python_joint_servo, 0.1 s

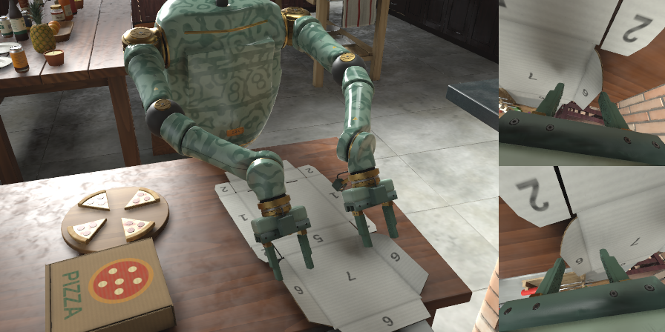R joints 87 10 -84 45 71 -62 62, 765 -122 43, 57 3 -82, 1 100 4, 61. L joints 95 5 -107 41 86 -54 65, 766 97 45, 58 -1 -82, -1 100 -2, 61. Torso joints 243. Base. Camera 1359 -466 718, -78 33 -53, 41 91 -3
right.servo_j([1.513, 0.172, -1.463, 0.779, 1.244, -1.087, 1.085])
right.gripper.move(0.061)
left.servo_j([1.656, 0.080, -1.864, 0.710, 1.497, -0.946, 1.141])
left.gripper.move(0.061)
torso.move(0.243)
base.move(0.000, 0.000, 0.000)

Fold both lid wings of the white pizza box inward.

right.servo_j([1.500, 0.210, -1.403, 0.833, 1.300, -1.028, 1.065])
right.gripper.move(0.057)
left.servo_j([1.652, 0.129, -1.806, 0.769, 1.535, -0.870, 1.112])
left.gripper.move(0.057)
